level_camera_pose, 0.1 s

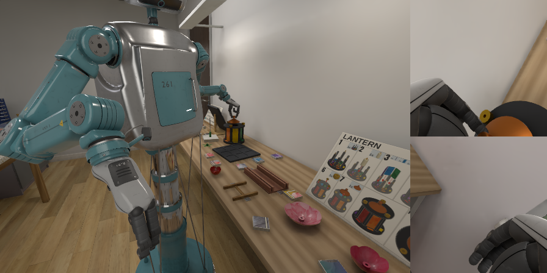R -114 257 253, 0 100 0, 62 0 -78, 30, tips 15 25 124, 21 69 125, 4 70 126. L 213 299 1398, 0 100 0, -100 0 6, 7, tips 15 -30 124, 16 -58 126, 6 -45 63. Base. Camera 499, -1 31 95, 100 3 0
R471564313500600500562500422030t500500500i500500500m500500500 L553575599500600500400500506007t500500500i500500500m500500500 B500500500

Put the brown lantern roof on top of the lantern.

L554576599500600500400500506000t502481494i503518493
